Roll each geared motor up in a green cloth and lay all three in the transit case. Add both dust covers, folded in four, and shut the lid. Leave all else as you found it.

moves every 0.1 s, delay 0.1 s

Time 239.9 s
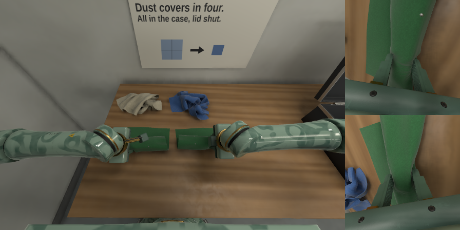C552 R542624311500593538500538407035e613561281 L458623309500593538500538407036e386568278 E500552

R500500504481500500500 L500499504482500500500
R500500504481500500500 L500499503481500500500
R499501505481500500500 L500500504482500500500
R499501504481500500500 L501500504482500500500
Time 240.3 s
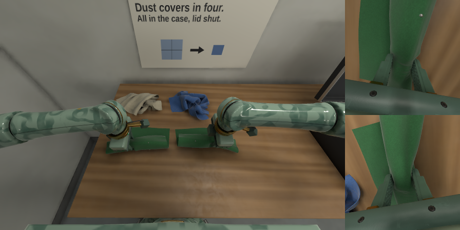C552 R542623312500599511500511401035e611556285 L457623310500599510500510401036e388562283 E500552

R499501504481501500500 L500499504482500500500
R499501504482501500500 L500500504482500500500
R500502503482500500500 L500500504482500500500
R500502503481500500500 L500500504482500500500
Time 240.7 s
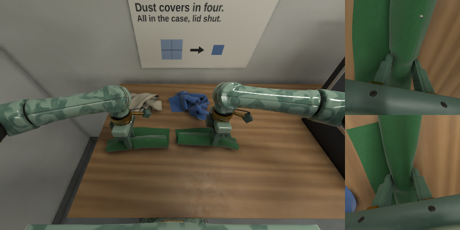C552 R542623314500599483500483401035e606554290 L458622312500598482500482402035e393560288 E500552

R499502503481500500500 L500500504483500500500
R499502503482500500500 L500500504483500500500
R499502503482500500500 L500500504483500501500
R499503503482500500500 L500500504483500501500
